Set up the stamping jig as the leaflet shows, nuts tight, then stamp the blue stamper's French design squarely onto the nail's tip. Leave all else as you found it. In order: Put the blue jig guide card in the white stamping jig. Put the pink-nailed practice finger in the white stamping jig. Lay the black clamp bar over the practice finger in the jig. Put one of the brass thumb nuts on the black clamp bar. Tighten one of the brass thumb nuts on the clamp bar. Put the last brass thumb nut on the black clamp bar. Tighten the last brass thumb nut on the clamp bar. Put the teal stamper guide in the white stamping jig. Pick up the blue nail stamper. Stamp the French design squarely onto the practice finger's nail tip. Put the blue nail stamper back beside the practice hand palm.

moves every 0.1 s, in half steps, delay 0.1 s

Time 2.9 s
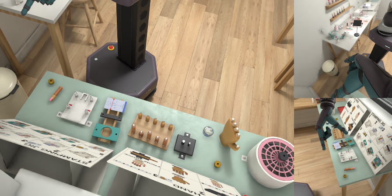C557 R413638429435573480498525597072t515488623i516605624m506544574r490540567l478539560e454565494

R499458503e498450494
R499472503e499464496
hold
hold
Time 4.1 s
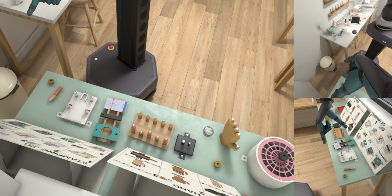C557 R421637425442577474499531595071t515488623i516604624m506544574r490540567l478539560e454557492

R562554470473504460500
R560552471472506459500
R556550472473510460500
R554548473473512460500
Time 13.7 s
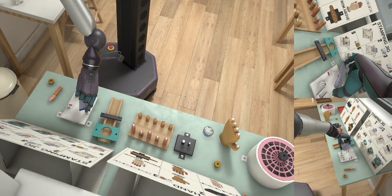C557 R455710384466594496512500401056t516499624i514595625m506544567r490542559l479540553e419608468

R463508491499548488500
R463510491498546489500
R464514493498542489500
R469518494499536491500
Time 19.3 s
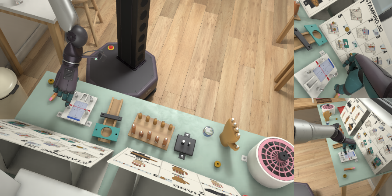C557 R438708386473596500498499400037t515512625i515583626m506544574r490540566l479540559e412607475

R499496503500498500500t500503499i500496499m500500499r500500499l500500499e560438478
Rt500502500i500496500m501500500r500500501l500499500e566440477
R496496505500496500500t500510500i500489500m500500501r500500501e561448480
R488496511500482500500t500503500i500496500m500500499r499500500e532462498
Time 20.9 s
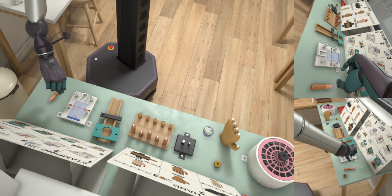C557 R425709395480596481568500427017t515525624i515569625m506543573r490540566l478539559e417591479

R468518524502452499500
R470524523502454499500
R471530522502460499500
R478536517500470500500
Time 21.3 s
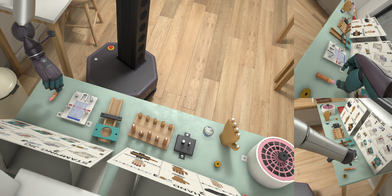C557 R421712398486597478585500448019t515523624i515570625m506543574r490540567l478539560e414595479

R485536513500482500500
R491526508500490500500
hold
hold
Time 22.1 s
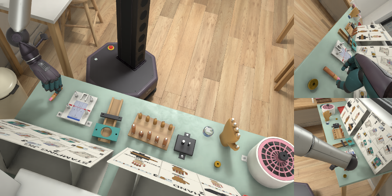C557 R418718400489597477591500458019t515523624i515570625m506543574r490540567l478539560e411602478

R501520504499502498500t500507499i500495499m500500497r500500497l501500497
R502536506t500503500i500498500m500501500r500500499l500500499
R502546506500504500500t500499500l500500501
R502546503i500502501m500500502
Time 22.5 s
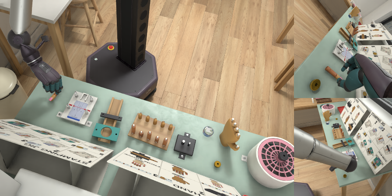C557 R418722400489597476591500458012t515528624i515567625m506543572r490540565l479539558e410604478

R502538503r500500501
R501526502m500500501
hold
R499504503
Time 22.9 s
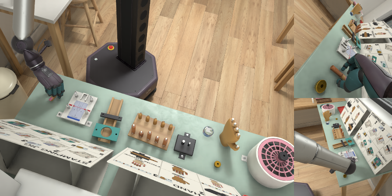C557 R418728400489597477590500457016t515526624i515568626m506543574r490540566l478539560e409610477

hold
hold
R499500503
R499498503t500505500i500494500
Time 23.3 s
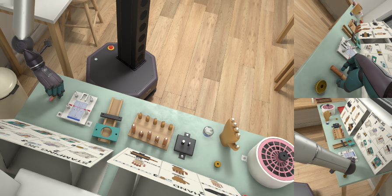C557 R418728400489597477590500457016t515526624i515569626m506544574r490540566l478539560e409610477

hold
Rt500505500
Rt500504500i501493500
Rt500504500i501494500
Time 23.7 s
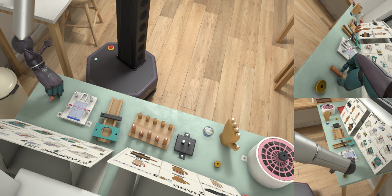C557 R418728400489597477590500457009t515531624i515564626m506544574r490540566l478539560e409610477

Rt500504500i501493500
Rt500504500
Rt500501500i500495499
Rt500506498i501491497m500500498r500500499l501500499
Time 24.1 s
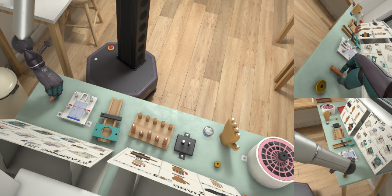C557 R418728401489597477590500457004t515533625i516560627m506544574r490540566l478539560e409610477

Rt501511496i502487495m500500497r500500497l501500497
Rm500500497
Rt501509497i501492497m500500497r500500497
Rt501506498i501495498m500500497r500500497l501500497
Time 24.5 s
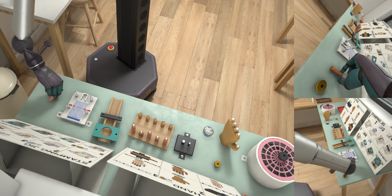C557 R418728401489597477590500457003t515534624i516558626m506544572r490540563l479539557e409610477

Rm500500497
Rm500500497r500500497
Rm500500497r500501498l500501498
hold
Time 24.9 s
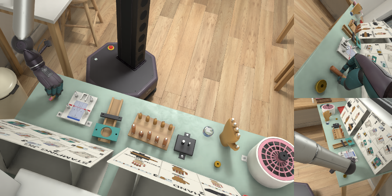C557 R418728401489597477590500456003t515533624i516558625m506544568r490540560l479539555e409610477

R499496503
R499490503
R499482503
R501474502e507482500
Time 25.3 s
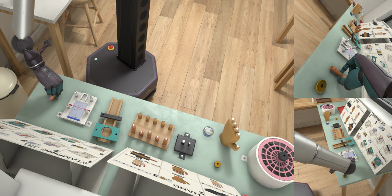C557 R418727401489597477590500457003t515533624i516558625m506544567r490541559l479540554e409609477

R504462499e512472499
R511446498e517458500
R531434489500496500500e525450498
R562436477500492500500e537452487
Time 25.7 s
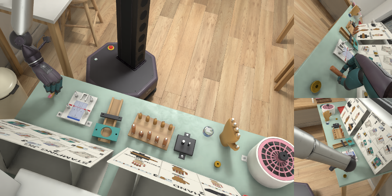C557 R419721400489597477590500457003t515533624i516558625m506544567r490541559l479540554e410605477

R591450467500488500500e547466473
R610468459500486500500e554482461
R612490458500484500500e552500455
R604510461499486498500e546516454
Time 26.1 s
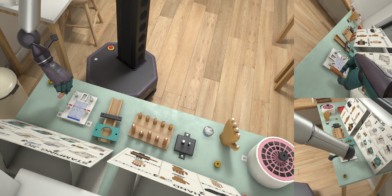C557 R434713394490597476593500463003t515533624i516558625m506544567r490541559l479540554e417598474

R581524469499488498500
R555532482
R529526490
R513516498
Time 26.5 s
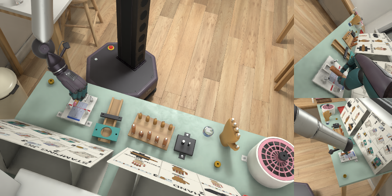C557 R446717389492597476595500468003t515533624i516558625m506544567r490541559l479540554e424601467

hold
hold
hold
R501510504498502501500
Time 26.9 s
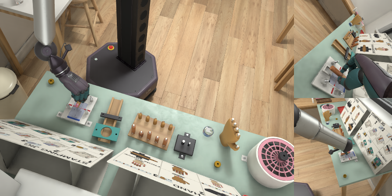C557 R448719389493597475595499469003t515533624i516558625m506544567r490541559l479540554e424603466

R499520506499502503500
R499522506
R499518503501502502500
R499514503500502500500
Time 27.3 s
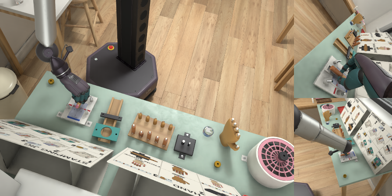C557 R447722389491597475595500468003t515533624i516558625m506544567r490541559l479540554e424605466

R499512503
R501510504
R501508504
R502504506
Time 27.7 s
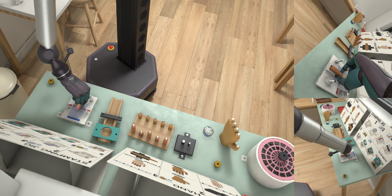C557 R447724389491597476594500467003t515533624i516558625m506544567r490541559l479540554e423606466

R502502506
R503500508
hold
R502498506
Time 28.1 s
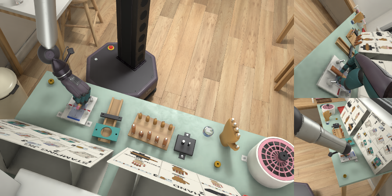C557 R448725390491597476594500467003t515533624i516559625m506544567r490541559l479540554e423607466

hold
R501498504t502507498r499501499
Rt502508498i501492498m500500499l500501499
Rt502509498i501491498m500501498r500501498
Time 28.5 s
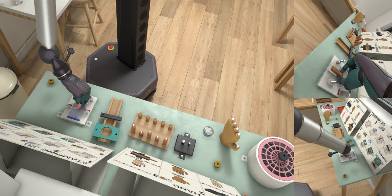C557 R448725390491597475594500467003t515534624i516559625m506544567r490541559l479540553e423607466

Rt502511497i501490497m500500497r500501498l500501498
Rt501505499i501495499m500500499r500500499l500500499
Rt500499500i500500499m500499502r500500501l500499501
Rt500497500i500503500m500500502
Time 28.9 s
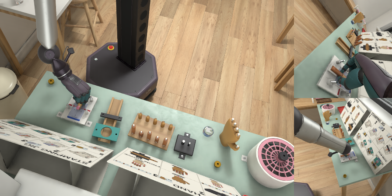C557 R448725390491597476594500467003t515534624i516559626m507544564r490542557l478541552e423607466

Rt500496500i499504500r500500501
Rt500494500i499508500m500500502r500500502l500500502
Ri499508499m500501503l501499503
Rt501497500m500501504l501498503
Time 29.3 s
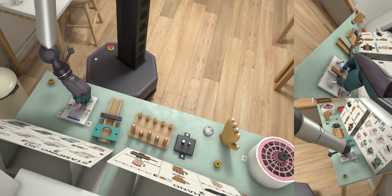C557 R448725390491597476594500467011t514528624i515564626m507544567r490542559l478540554e423607466

Ri500501500r500500502l501499503
R499490503l500499502
R499478503m499500502r500500502l500500502
R499460503t500494500i500506500r500500502l500500502
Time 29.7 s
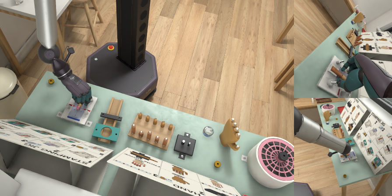C557 R448724390491597476594500467015t515527624i515567625m507545570r490541562l479539557e423607466

R499446503i500506500
R499440503t500491500i500509500m500500501r500500502
R499446503i500505500m500499501l500500501
R499460503r500500502
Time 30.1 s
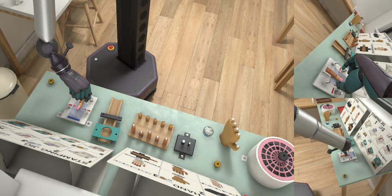C557 R448716390491597475594500467026t515519624i515575626m506545572r490541564l479539559e423601468

R501476502m500499501r500499501
Rm500499501
Rr500499501
R499498503m500500501
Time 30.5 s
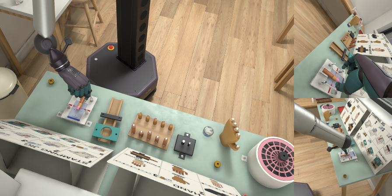C557 R448712390491597476594500467029t515517624i515577625m506544574r490541565l478539560e424597469

hold
R499498503t500498500i500502500
R507492500502506499500
R515486497503512498500t500494500i500506500
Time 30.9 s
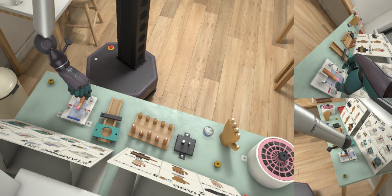C557 R448712390491597476594500467030t515516624i515577625m506544574r490540566l478539560e424597469

R521486495506522498500t500492500i500508500
R521488495508530497500t500495500i500505500
R521492495511540495500t500490500i500510500
R518492495512544492500t500495500i500505500e535480491
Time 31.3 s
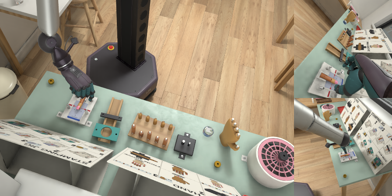C557 R451711389490598481589500455040t515509624i515584626m506544574r490540566l478539560e427595468

R520494494512546492500t500489500i500510500
R518494495510546490500t500494500i500505500
R518496495510548490500t500490500i500509500
R515496494509548489500t500494500i500505500
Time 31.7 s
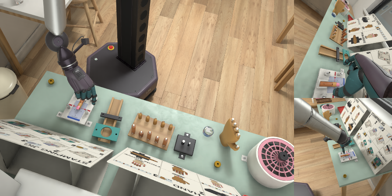C557 R454710388491599490575500434056t515499624i515595626m506544574r490540566l478539560e433592467

R515496494509548489500t500492499i500508498
R515498497509546489500t500494499
R517496496507546488500t500495499i500506498
R514496495507548488500
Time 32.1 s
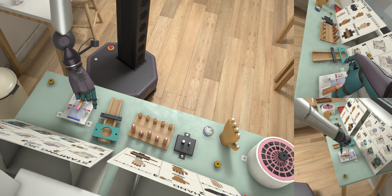C557 R457710387496600497554500416069t515490623i515603624m506544574r490540566l478539560e437590466

R515496497505548487500
R515498497505548487500
R513498498503546486500
R513498498503546486500
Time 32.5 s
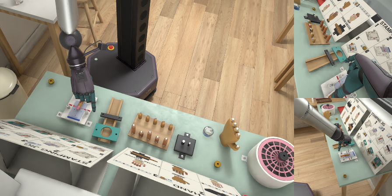C557 R460710387503600501529500404072t515488623i515606623m506544574r490540566l478539560e439588465

R513500498502548484500
R513500498500548486500
R514500500500548486500e443532512
R514498500500546486500e442538510
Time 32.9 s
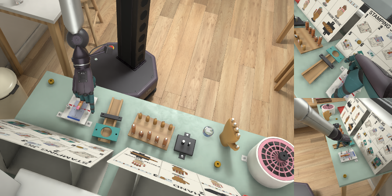C557 R462710386512599500502500400072t515488623i515606623m506544574r490540566l478539560e436590466

R514498500497546485500e448540509
R514498500497546485500e457540505
R514500500494548485500e468538502
R514500500494548485500e477536499
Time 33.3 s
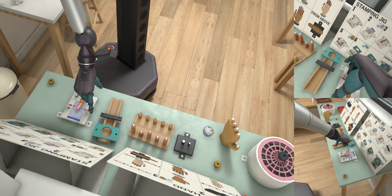C557 R465710385519598495476500403072t515488623i515606623m506544574r490540566l478539560e427596468

R514500500493548486500e484536494
R514500500494546487500e490532492
R514500500492546488500
R516502502492546488500
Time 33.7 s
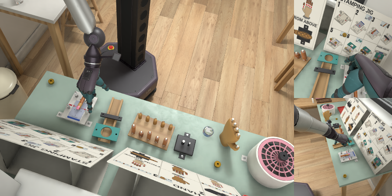C557 R467710384525596485451500413072t515488623i515606623m506544574r490540566l478539560e424601468

R517502500489548488500
R516502502489548488500
R516500502488548489500
R516502502489546491500
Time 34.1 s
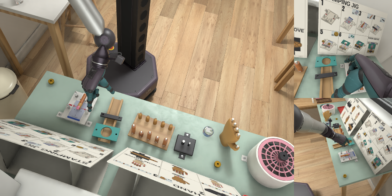C557 R470711384526593473429500430072t515488623i515606623m506544574r490540566l478539560e425606465

R518502502487546492500
R517504500487548492500e530534473
R518504502486548493500e530540473
R518504502487548495500
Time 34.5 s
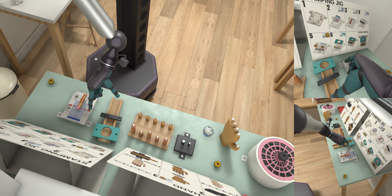C557 R473711383522589460413499451072t515488623i515606623m506544574r490540566l478539560e428611461

R520504501487546495500
R520504501485546496500
R520504501485546496500
R520506501484548498500
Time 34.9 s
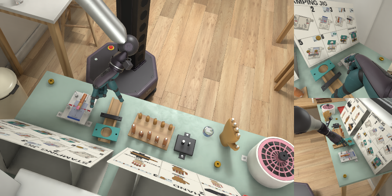C557 R476712382512585449403500476072t515488623i515606623m506544574r490540566l478539560e435617456

R522508500484548498500
R522510500486548500500
R522510500486544500500
R520512501487538502500
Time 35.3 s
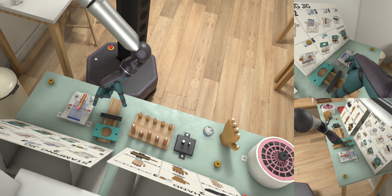C557 R478713381498580441400500503072t515488623i515606623m506544574r490540566l478539560e444624452

R517516500489530502500
R514518500493522500500
R508514502496512501500
R504506502
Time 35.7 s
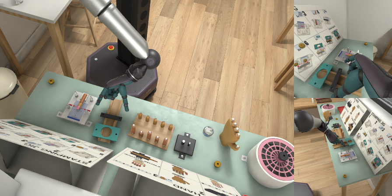C557 R481716381487577437402500520072t515488623i515606623m506544574r490540566l478539560e453630449

hold
hold
hold
hold
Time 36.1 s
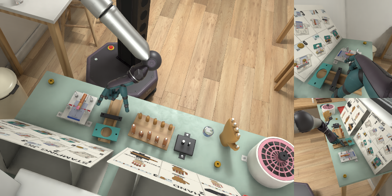C557 R481717381486577437402499521072t515488623i515606623m506544574r490540566l478539560e454631449

hold
hold
R495504486500502500500i500499500
R493512471
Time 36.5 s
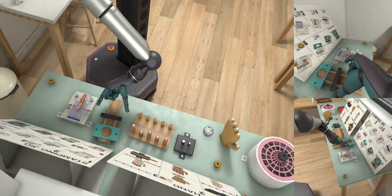C557 R481717381486577437402499521072t515488623i515606623m506544574r490540566l478539560e454631449

R492528467499502498500
R493540476
R497542488
R498536497500500500500
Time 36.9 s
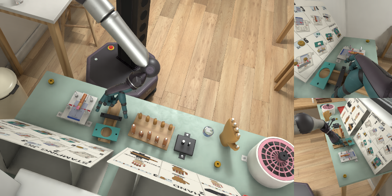C557 R480722376486576437403500522072t515488623i515605623m506544574r490540566l478539560e456635448

R498524501
hold
hold
Rt500505501i500491502
